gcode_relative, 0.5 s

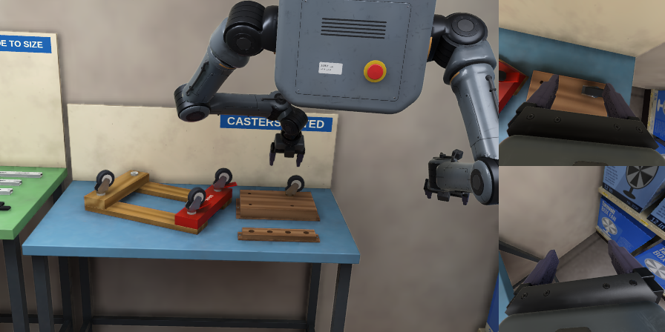R 315 -357 159, 70 -28 -65, -34 -94 4, 94. L 481 161 167, 53 13 -84, 21 -98 -2, 83. Base. Camera -1250 47 761, 93 13 -34, 15 -99 5

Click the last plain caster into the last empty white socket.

T2 G91 G1 X8.1 Y-41.9 Z-17.7 A0.4 B-0.5 C-0.7 S83.2
